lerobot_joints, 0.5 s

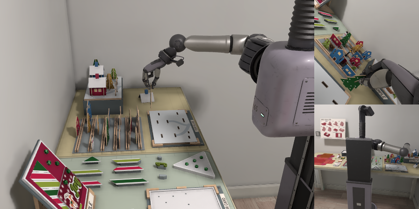R joints 104 118 75 106 -87 -50 -15, 354 -489 147, 6 1 -100, 100 1 6, 0, tips 13 34 105, 20 45 106, 5 44 106, -9 36 47. Torso joints 791. Base. Camera 460 661 614, -10 -90 -43, -99 11 1
{"j1.pos": 104.2, "j2.pos": 118.4, "j3.pos": 74.7, "j4.pos": 106.5, "j5.pos": -87.1, "j6.pos": -50.0, "j7.pos": -15.3, "grip.pos": 0, "thumb_x.pos": 13.0, "thumb_y.pos": 33.8, "thumb_z.pos": 104.9, "index_x.pos": 20.2, "index_y.pos": 44.9, "index_z.pos": 105.8, "middle_x.pos": 5.5, "middle_y.pos": 43.9, "middle_z.pos": 106.1, "ring_x.pos": -8.6, "ring_y.pos": 36.5, "ring_z.pos": 47.2, "t1.pos": 791.1, "forward.pos": 0.0, "left.pos": 0.0, "turn_left.pos": 0.0}

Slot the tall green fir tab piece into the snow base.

{"j1.pos": 104.8, "j2.pos": 123.6, "j3.pos": 69.7, "j4.pos": 103.3, "j5.pos": -82.9, "j6.pos": -46.6, "j7.pos": -25.9, "grip.pos": 0, "thumb_x.pos": 13.9, "thumb_y.pos": 48.0, "thumb_z.pos": 99.8, "index_x.pos": 18.7, "index_y.pos": 38.9, "index_z.pos": 103.6, "middle_x.pos": 4.6, "middle_y.pos": 35.8, "middle_z.pos": 102.1, "ring_x.pos": -8.6, "ring_y.pos": 36.1, "ring_z.pos": 47.6, "t1.pos": 791.1, "forward.pos": -0.1, "left.pos": 0.0, "turn_left.pos": 0.0}
